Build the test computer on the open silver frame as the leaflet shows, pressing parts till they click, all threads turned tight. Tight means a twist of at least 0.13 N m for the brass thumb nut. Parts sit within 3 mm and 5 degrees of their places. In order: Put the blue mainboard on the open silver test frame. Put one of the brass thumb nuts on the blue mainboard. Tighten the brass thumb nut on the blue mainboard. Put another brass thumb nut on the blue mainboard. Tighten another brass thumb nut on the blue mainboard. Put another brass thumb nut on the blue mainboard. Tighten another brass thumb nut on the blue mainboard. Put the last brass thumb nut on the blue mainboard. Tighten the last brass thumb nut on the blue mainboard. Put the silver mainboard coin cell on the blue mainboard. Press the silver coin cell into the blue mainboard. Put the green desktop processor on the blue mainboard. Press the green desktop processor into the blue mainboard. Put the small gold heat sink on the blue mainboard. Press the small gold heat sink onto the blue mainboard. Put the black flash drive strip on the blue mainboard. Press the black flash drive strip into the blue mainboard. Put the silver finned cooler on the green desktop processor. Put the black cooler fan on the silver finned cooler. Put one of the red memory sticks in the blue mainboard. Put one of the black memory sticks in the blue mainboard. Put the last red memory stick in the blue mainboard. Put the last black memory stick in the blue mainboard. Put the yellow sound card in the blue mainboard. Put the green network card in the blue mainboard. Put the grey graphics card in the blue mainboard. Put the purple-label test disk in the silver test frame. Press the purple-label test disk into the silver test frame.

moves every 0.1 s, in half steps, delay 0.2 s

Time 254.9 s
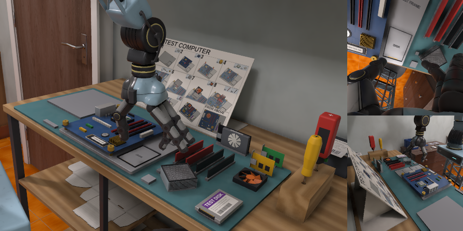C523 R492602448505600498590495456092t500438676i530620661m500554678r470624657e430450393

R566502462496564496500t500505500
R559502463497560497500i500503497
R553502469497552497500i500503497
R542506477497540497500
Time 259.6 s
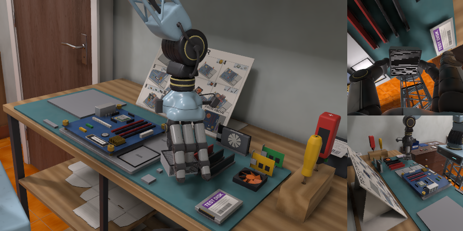C523 R514604435504599490534490406069t500451675i530602674m500544677r470596676e439455403

R457490571500448500500
R450498581500438500500
R447502586500434500500
R447504586500434500500
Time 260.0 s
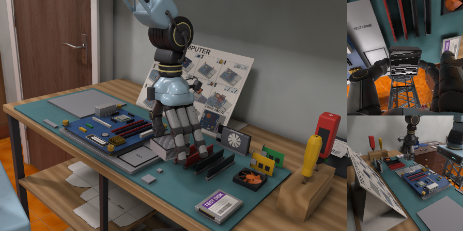C523 R506600447507599492562489423069t500451675i530602674m500544677r470594677e434453401

R445502585500434500500
R447502583500434500500
R447502583501434501500
R447502586501434501500
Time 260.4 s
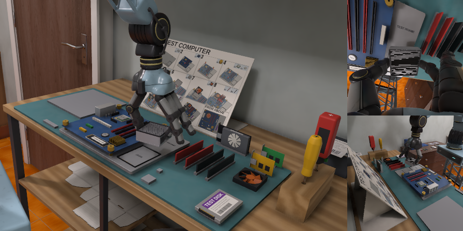C523 R495601466510599495592489463069t500451675i530602674m500544677r470594677e432454404

R448502585501434501500
R448502585501434501500
R447502583501436501500
R447502583501436499500
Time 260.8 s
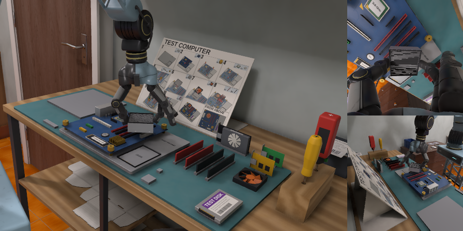C523 R484602485511599501599489512069t500451675i530602674m500544677r470594677e432456409

R451500579503438500500
R456502572501442501500
R464500561501454501500
R472500549501464501500
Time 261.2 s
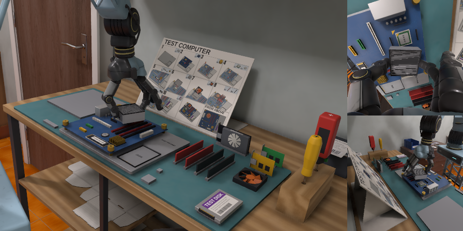C523 R473603503509599506582489556069t500451675i530602674m500544677r470594677e434459416

R481498532501476501500
R490500515500486500500
R494500508501494499500
R497498503503498500500
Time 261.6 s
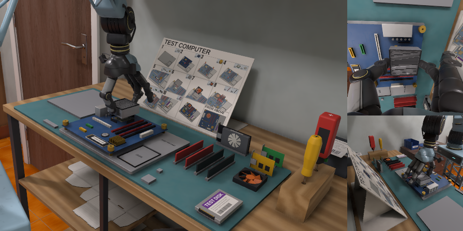C523 R467603512507599507566490575069t500451675i530602674m500544677r470594677e436462420

hold
hold
R500504500499500501500
R501508499497500500500
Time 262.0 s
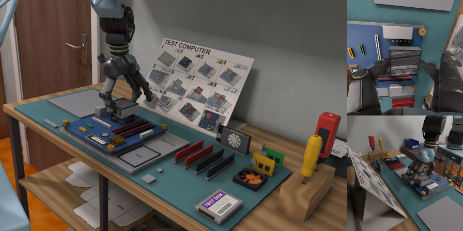C523 R467603513507599508564489576069t500451675i530602674m500544677r470594677e436462420

R503514500497500500500
R501516499
R500514500
R499510499
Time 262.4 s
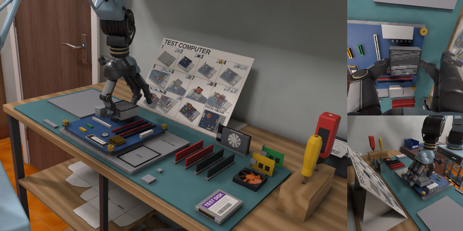C523 R467605513507600507564490576069t500451675i530602674m500544677r470594677e437463422

R499508499
R501510499
R501512499
R501516499
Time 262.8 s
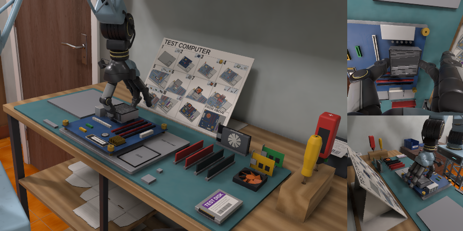C523 R467608513507600507564490576069t500451675i530602674m500544677r470594677e437464423

R501518499
R501520499
hold
R501518499
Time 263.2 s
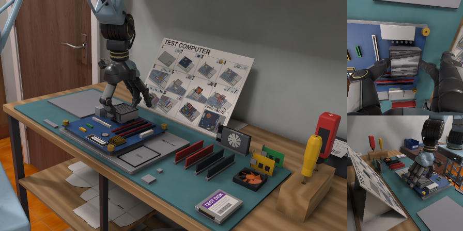C523 R467608513507600507564490576069t500452675i530602674m500544677r470594677e438464424

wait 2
R501514499
R501510499
R501504499
R501502499t500524496i500505497m500464491
R501500499t500508499i500502499m500487498
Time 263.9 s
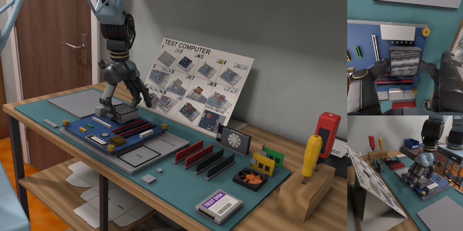C523 R467608513506600507564491576069t500452675i530602674m500544677r470594677e438464424

Rt500499500i500501500m500500501
Rm500501500
hold
Rt500499500i500498501
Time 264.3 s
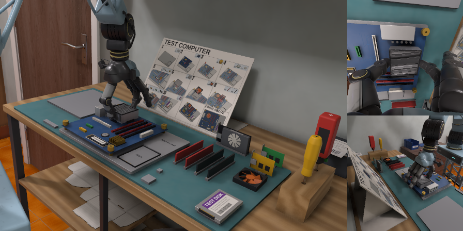C523 R467608513507600507564491576073t500450675i530603674m500546678r470594677e437464424

Rt500498500i500503499m500503500r500506497
Rt500494500i500510494m500507500r500514493
Rt500493500i500516489m500508500r500517491
Rt500496500m500505500r500516490
Rt500499500i500507495m500501500r500515489
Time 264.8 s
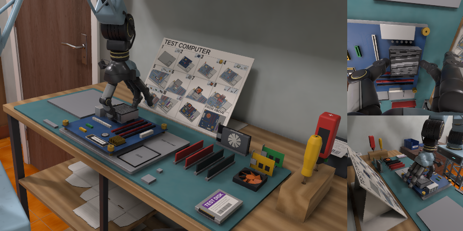C523 R467608513507600507564491576081t500447675i530608671m500551678r470603672e437464424

Ri500506495r500513490
Ri500505495
Ri500506494r500505496
R500498500i500506495r500502498
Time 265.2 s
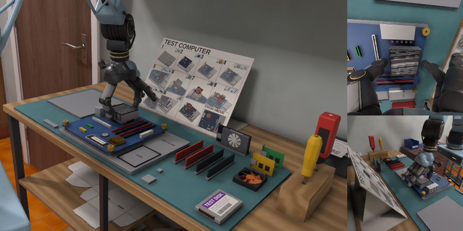C523 R467608513507600507564490576086t500444675i530618663m500553678r470621660e437464424

hold
hold
Rr500503497
hold
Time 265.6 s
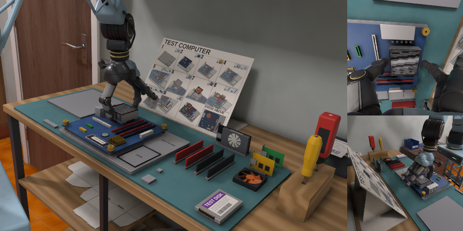C523 R467608513507600507564490576086t500444675i530625656m500553678r470622659e437464424

R500498500
R500490500497498503500
R500480500496498504500
R503470500493500507500
R503464500491502508500
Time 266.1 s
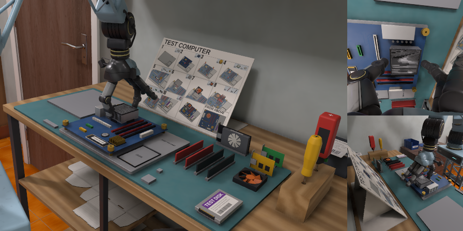C523 R467606513506600506564492577086t500444675i530625657m500553678r470622659e438464423

R504470502493500507500
R500482500494500506500
R499492501
hold
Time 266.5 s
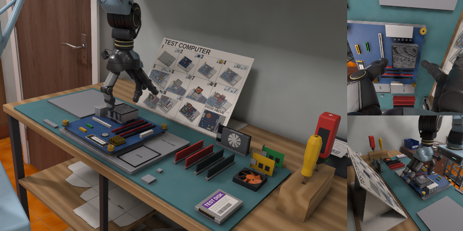C523 R467600513501600501564499577086t500444675i530625657m500553678r470622659e439463422

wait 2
Rt500499501i500498501m500502501r500502498
Rt500489503i500490507m500511502r500494504
Rt500480504i500484512m500521503r500482513
Rt500471501i500479513m500531500r500480513
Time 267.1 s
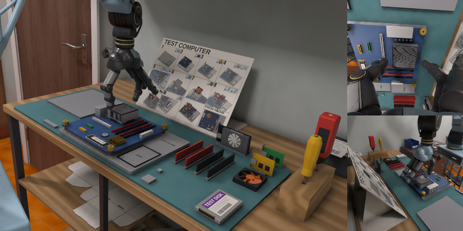C523 R467599513500600500564500576087t500444676i530624658m500554678r470622659e439464422

Rt500475499i500479511m500522499r500479511
Rt500483498i500486506m500515498r500488505
Rt500491498i500495500m500507498r500496500
Rt500494498i500502497r500502497
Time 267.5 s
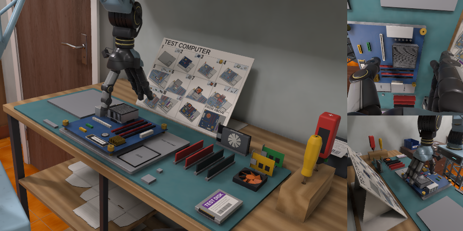C523 R467599513500600500564500576143t500417678i530596677m500583680r470596677e439464422

hold
R501494499t500501499i500500498m500497500r500499498
R501484499t500506500i500494500m500494500r500494500
R510482490500504500500t500510500i500491500m500491500r500490500
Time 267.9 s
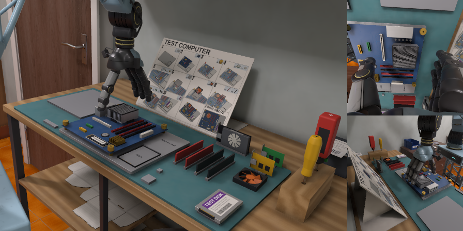C523 R467599513500600500564500576152t500408676i530589679m500590678r470590679e439464422

R525486479500512500500t500511500i500490500m500490500r500490500
R549494465500522500500t500510499i500490499m500490499r500490499
R574500447500532500500t500508499i500490499m500489499r500490499
R589504434500540500500t500506500i500490500m500489500r500489500
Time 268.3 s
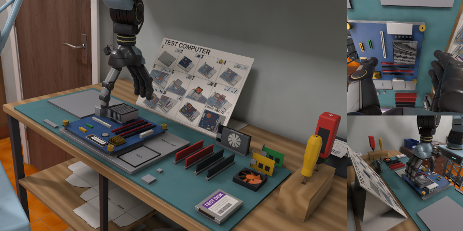C523 R469596511500600500567500574140t500417677i530580679m500580679r470580679e439462420

R597504428500544500500t500506500i500490500m500489500r500489500
R600504428500544500500t500507500i500489500m500489500r500489500
R601504426500544500500t500508500i500489500m500489500r500489500
R601502426500544500500t500508500i500489500m500489500r500489500
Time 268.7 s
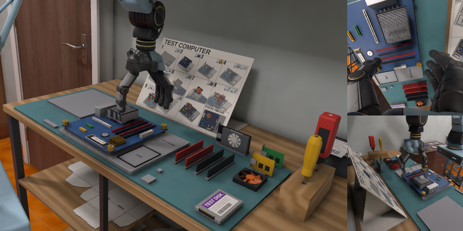C523 R487597498500600500585500552118t500426676i530568678m500567678r470567678e443461415

R598502426500544500500t500509499i500495500m500495500r500495500
R600504428500544500500t500509500i500495500m500495500r500495500
R601504426499544499500t500510500i500496500m500497500r500496500
R601504426499544499500t500506500i500499500m500499500r500499500
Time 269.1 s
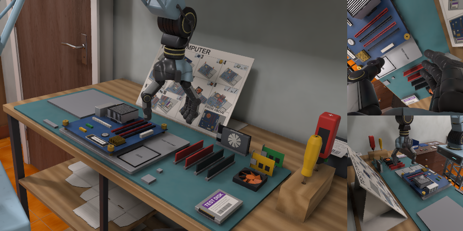C523 R509597482499600500598501521097t500434676i530555678m500554678r470555678e448460410

R598504426500546500500t500506500i500496500m500495500r500495500
R598506426500546500500t500499500i500499500m500499500r500499500
R601504426499544499500t500502500i500498500m500499500
R598504426499542499500t500502500m500499500r500499500
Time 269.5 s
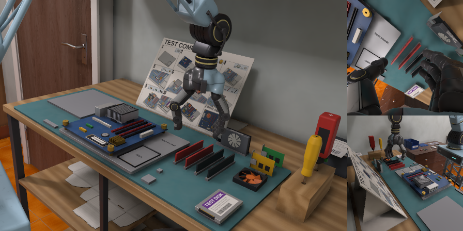C523 R530598466499600500599501487086t500443676i530553678m500552678r470552678e455462409

R597504430500542497500t500513499i500494500m500494500r500494500
R587512437500540497500t500501500i500499500m500501500r500501500
R571522447500532500500t500501500m500501500r500501500
R552536462500522500500i500503500m500503500r500503500
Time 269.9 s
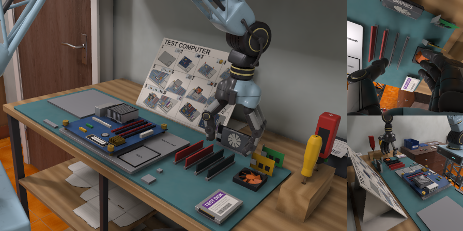C523 R552599450499600500590501456080t500446676i530550678m500549678r470549678e465466408

R530550477499514499500i500502500
R514548489m500501500
R504536499500502497500
R500518500
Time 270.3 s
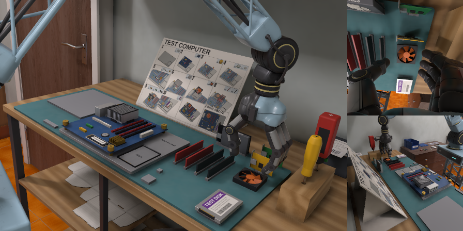C523 R563607441499600500580501440080t500447676i530551678m500550678r470550678e474472410

R497506500
hold
R500500500
hold
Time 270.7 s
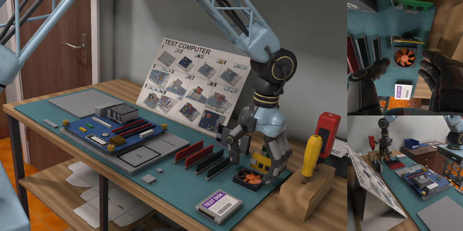C523 R564612441500600500579500439080t500447676i530551678m500550678r470550678e476474411

R500504500
R500512500
R500522500
R500530500
R500528500
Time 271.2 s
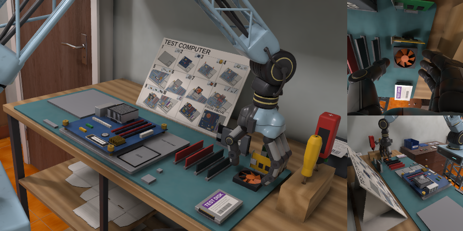C523 R564613441500600500579500439080t500447676i530551678m500550678r470550678e476474411

R500520500
R500510500
hold
hold
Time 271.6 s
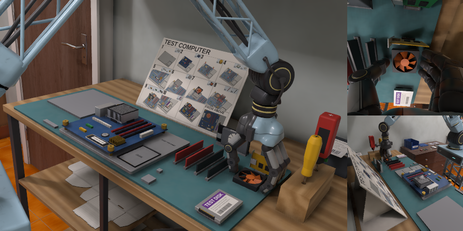C523 R564619441500600500579500439080t500447676i530551678m500550678r470550678e478477412

hold
Rt500503500i500497500m500496500r500496500
Rt500505500i500495500m500495500r500495500
Rm500495500
Rt500505500i500495500m500495500r500495500
Rt500505500i500495500m500495500r500495500
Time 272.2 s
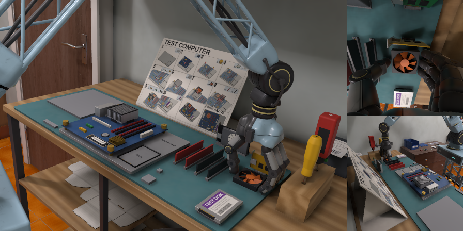C523 R564619441500600500579500439074t500450676i530548678m500547678r470547678e478477413

Rt500505500i500495500m500495500r500495500
Rt500500499i500495500m500499500r500495500
Rt500503500i500498500m500499500r500498500
Rt500512498i500495499m500495499r500495499
Rt500520497i500492499m500491499r500492499
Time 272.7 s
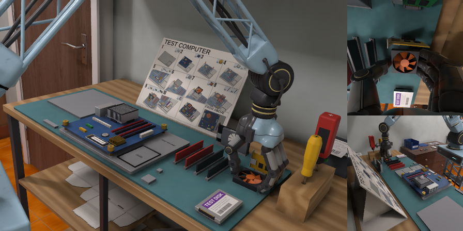C523 R564619441500600500579500439067t500453676i530543678m500543678r470543678e478477413

Rt500522495i500491498m500490498r500490498
Ri500489498m500488498r500489498
Rt500521496
Rt500520496i500488498r500488498
hold
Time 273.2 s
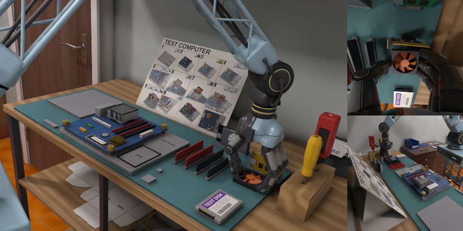C523 R564619441500600500579500439064t500455676i530543678m500543678r470543678e478477413

R500494500
R500482500
R500466500
R499454499
R500446500
R500446500
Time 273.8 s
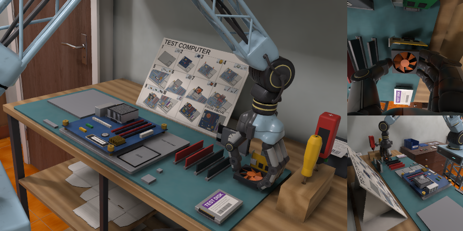C523 R564615441500600500579500439064t500455676i530543678m500543678r470543678e477475412

R499448501499496501500
R491452505499492501500
R481458515500482500500
R464470526500468500500
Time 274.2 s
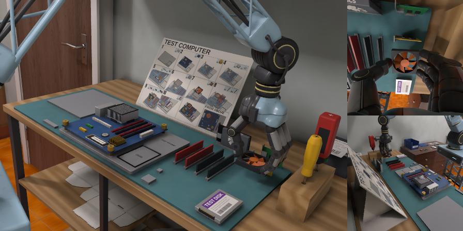C523 R564604441500600500580500440064t500455676i530543678m500543678r470543678e472471409

R448484535500454500500
R437494546499444501500
R428498552499438501500
R428500555500434500500
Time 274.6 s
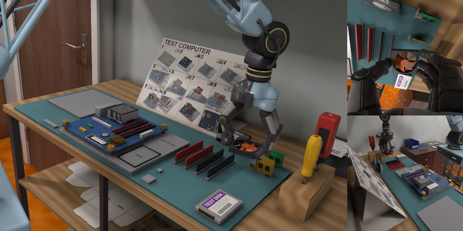C523 R557598446500600500592500460064t500455676i530543678m500543678r470543678e467467406

R426502553501434501500
R428500552501434501500
R428502552500434500500
R426500553500436500500
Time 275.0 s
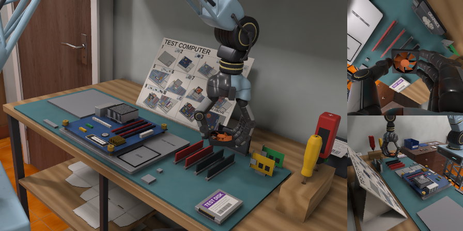C523 R541597458500600500600500507064t500455676i530543678m500543678r470543678e461463405

R426500553499436501500
R426500553500434503500
R426502553501434501500
R428502552500436500500
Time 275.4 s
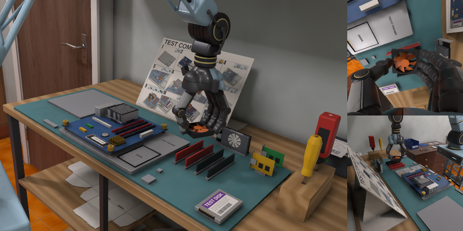C523 R525598469500600500584500554064t500455676i530543678m500543678r470543678e456461405

R426500553500436500500
R426500553501434501500
R428500552501434501500
R428500552500436500500
